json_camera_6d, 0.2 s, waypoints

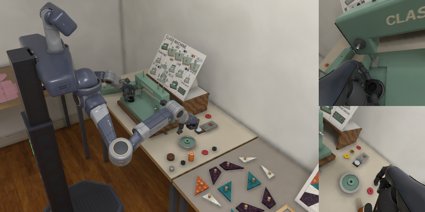R 133 121 1482, -4 76 64, 75 -41 53, 32, tips 16 14 108, 16 79 109, 7 44 74, -10 40 66, -21 39 59. L -182 -47 1918, 23 87 43, -46 49 -74, 21, tips 16 -22 107, 17 -71 108, 6 -45 63, -10 -43 56, -22 -42 51. Base. Camera 1879, 1 -83 -56
{"right": {"position": [0.133, 0.121, 1.482], "rotation": [-0.664, -0.502, 0.554, 0.746, -0.407, 0.527], "gripper": 0.032, "thumb": [0.016, 0.014, 0.108], "index": [0.016, 0.079, 0.109], "middle": [0.007, 0.044, 0.074], "ring": [-0.010, 0.040, 0.066], "little": [-0.021, 0.039, 0.059]}, "left": {"position": [-0.182, -0.047, 1.918], "rotation": [0.858, 0.029, -0.513, -0.460, 0.486, -0.743], "gripper": 0.021, "thumb": [0.016, -0.022, 0.107], "index": [0.017, -0.071, 0.108], "middle": [0.006, -0.045, 0.063], "ring": [-0.010, -0.043, 0.056], "little": [-0.022, -0.042, 0.051]}, "base": [0.000, 0.000, 0.000]}

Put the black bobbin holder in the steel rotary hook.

{"right": {"position": [0.133, 0.121, 1.482], "rotation": [-0.664, -0.502, 0.554, 0.746, -0.407, 0.527], "gripper": 0.032, "thumb": [0.015, 0.014, 0.108], "index": [0.016, 0.079, 0.109], "middle": [0.007, 0.044, 0.074], "ring": [-0.010, 0.040, 0.065], "little": [-0.022, 0.039, 0.059]}, "left": {"position": [-0.181, -0.045, 1.918], "rotation": [0.839, -0.036, -0.543, -0.461, 0.485, -0.743], "gripper": 0.006, "thumb": [0.017, -0.027, 0.105], "index": [0.017, -0.065, 0.106], "middle": [0.006, -0.045, 0.063], "ring": [-0.010, -0.043, 0.056], "little": [-0.021, -0.042, 0.051]}, "base": [0.000, 0.000, 0.000]}
